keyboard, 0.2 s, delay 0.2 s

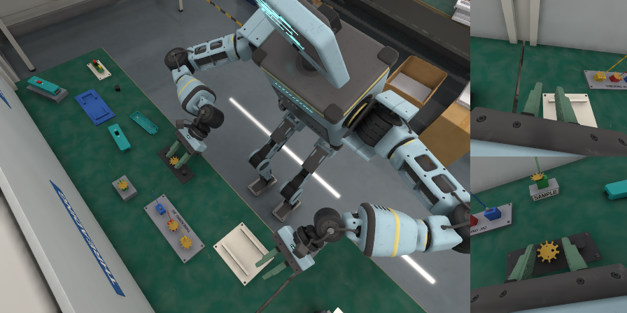R -169 874 522, -62 61 -49, -61 1 79, 47. L 122 780 138, -71 57 -41, -50 0 87, 24. Base. Camera 1702, 5 85 53, 100 -6 0

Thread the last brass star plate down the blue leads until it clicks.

R> d1 r2
